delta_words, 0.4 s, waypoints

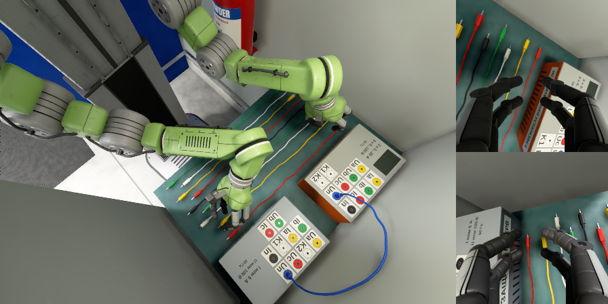R -45 641 5, -28 76 -58, -63 32 71, 28, tips 18 -22 147, 18 22 147, -18 22 147, -18 -22 147. L 265 607 284, 43 90 5, 83 -37 -40, 28, tips 18 22 146, 18 -22 146, -18 -22 147, -18 22 147. Base. Camera 746, -6 95 30, 100 6 0

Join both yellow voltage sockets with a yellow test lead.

R left 12 down 38 away 7 tipnear 5 ccw 5 tipleft 24 close 1i500500500m500500500r500500500 L right 7 down 25 away 9 tipaway 2 cw 2 tipright 1 open 1t500500500i500500500m500500500r500500500
